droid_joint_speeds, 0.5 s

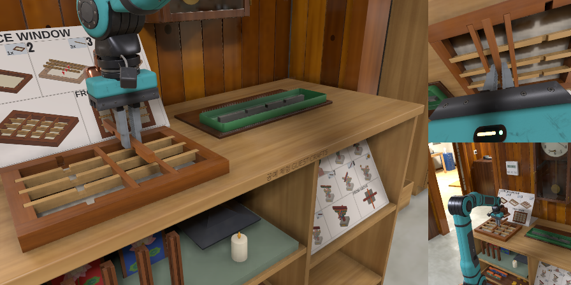R joints -39 -3 118 -1 64 18, 482 332 78, 2 0 -100, -35 94 -1, 11. Camera -112 325 307, 89 -23 -39, -26 -96 -4

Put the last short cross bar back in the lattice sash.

[-0.27, 0.13, -0.06, -0.01, -0.07, 0.27, 1.00]
